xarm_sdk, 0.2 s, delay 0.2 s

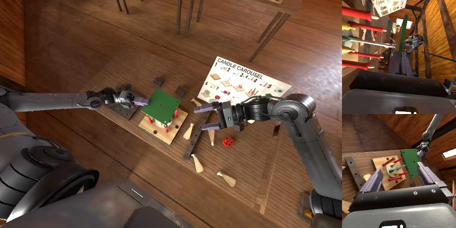R 411 -5 307, -43 75 -50, 21 63 75, 94. L 379 274 240, 33 -95 0, 0 0 100, 7. Base. Head 30 69. Camera 208 28 773, 31 18 -93, 50 -87 0
right.set_servo_cartesian([410.5, -5.2, 307.0, 123.8, -25.5, -166.1])
right.set_gripper_position(850)
left.set_servo_cartesian([378.9, 273.9, 240.1, 90.1, -0.3, 19.0])
left.set_gripper_position(68)
base.move(0.0, 0.0, 0.0)
head.move(30.0, 68.8)

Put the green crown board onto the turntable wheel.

right.set_servo_cartesian([410.9, -5.2, 307.1, 123.9, -25.5, -166.2])
left.set_servo_cartesian([378.2, 273.3, 233.9, 89.0, 0.0, 19.0])
left.set_gripper_position(0)
